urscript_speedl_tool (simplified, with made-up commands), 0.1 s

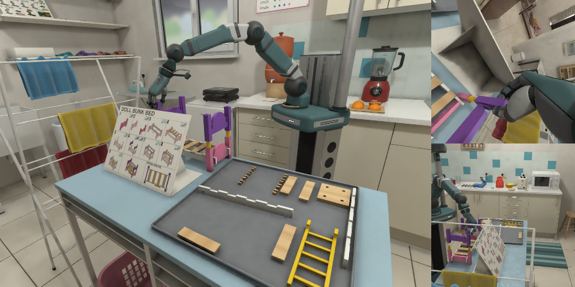R -267 201 992, -19 90 40, -62 21 -76, 15, tips 16 32 124, 21 62 125, 5 62 126. Base. Camera 462, -2 37 93, 100 4 0

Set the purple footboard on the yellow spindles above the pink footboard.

speedl(in_tool([0.010, 0.002, 0.014, -0.06, -0.06, -0.05]), a=5)
rq_move(255)
set_thumb([0.000, 0.000, 0.000])
set_index([0.000, 0.000, 0.000])
set_middle([0.000, 0.000, 0.000])
set_base([0.000, 0.000, 0.00])
